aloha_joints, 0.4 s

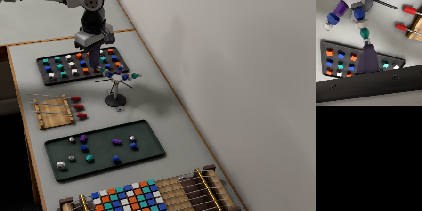R joints -61 90 90 94 90 90 37, 767 131 93, 0 0 -100, -94 -34 0, 0. Torso joints 641. Base. Camera 279 -969 930, 43 64 -64, 86 -50 7
[-1.064, 1.566, 1.578, 1.639, 1.577, 1.563, 0.643, 0.00, 0.641, 0.000, 0.000, 0.000]

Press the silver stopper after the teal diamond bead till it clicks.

[-1.021, 1.567, 1.580, 1.626, 1.577, 1.561, 0.613, 0.00, 0.641, 0.000, 0.000, 0.002]
